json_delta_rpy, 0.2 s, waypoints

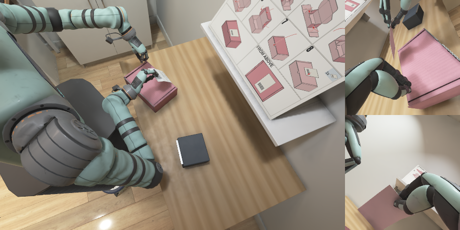R 391 -67 927, 85 -5 -52, 52 -2 85, 0, tips 13 34 103, 17 42 105, 3 41 105. L 431 77 862, 0 0 -100, -25 97 0, 0, tips 12 -33 104, 18 -40 105, 3 -40 105. Base. Camera 147 -422 1506, 27 27 -92, 72 -70 1

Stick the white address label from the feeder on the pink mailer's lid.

{"right": {"position": {"x": -6.0, "y": 31.8, "z": -9.7}, "rotation": {"roll": 0.0, "pitch": 0.1, "yaw": 2.7}, "thumb": {"thumb_x": -0.8, "thumb_y": 15.9, "thumb_z": -7.0}, "index": {"index_x": -0.4, "index_y": -13.9, "index_z": -6.4}, "middle": {"middle_x": 1.0, "middle_y": -6.1, "middle_z": -3.4}}, "left": {"position": {"x": 0.0, "y": 0.1, "z": 0.0}, "thumb": {"thumb_x": 0.6, "thumb_y": -3.7, "thumb_z": -1.0}, "index": {"index_x": 0.4, "index_y": -0.1, "index_z": -0.4}, "middle": {"middle_x": 0.0, "middle_y": 0.0, "middle_z": 0.2}}}
